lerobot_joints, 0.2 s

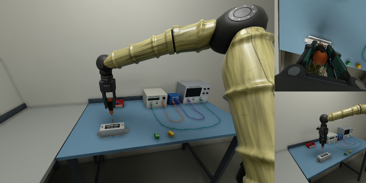R joints 142 16 55 98 138 74 61, 670 47 191, 1 0 -100, -4 -100 0, 31. Torso joints 458. Base. Camera 141 -17 483, 91 -17 -39, -18 -98 0
{"j1.pos": 141.7, "j2.pos": 16.2, "j3.pos": 54.8, "j4.pos": 97.9, "j5.pos": 138.3, "j6.pos": 73.6, "j7.pos": 60.5, "grip.pos": 28, "t1.pos": 457.7, "forward.pos": 0.0, "left.pos": 0.0, "turn_left.pos": 0.0}

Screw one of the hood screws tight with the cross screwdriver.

{"j1.pos": 142.1, "j2.pos": 16.2, "j3.pos": 55.5, "j4.pos": 96.0, "j5.pos": 139.2, "j6.pos": 75.7, "j7.pos": 59.6, "grip.pos": 19, "t1.pos": 457.8, "forward.pos": 0.0, "left.pos": 0.0, "turn_left.pos": 0.0}
